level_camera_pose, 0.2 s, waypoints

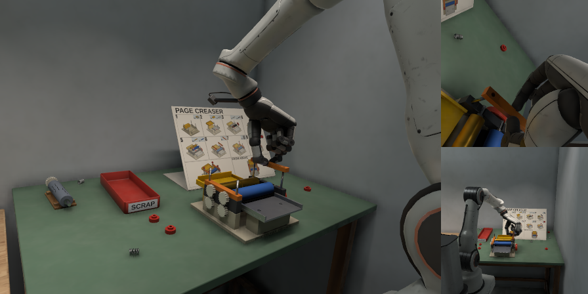R 160 201 757, 16 96 -24, 79 3 61, 2, tips 24 49 155, 26 82 157, 9 64 90, -14 61 81, -31 59 73. Base. Camera 335, 2 20 98, 100 -8 0
R540550439516596476579503561002t500500500i500500500m500500500r500500500l500500500 B500500500

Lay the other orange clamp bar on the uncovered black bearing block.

R540551439516596476579503561000t500504498i501497499l501500500
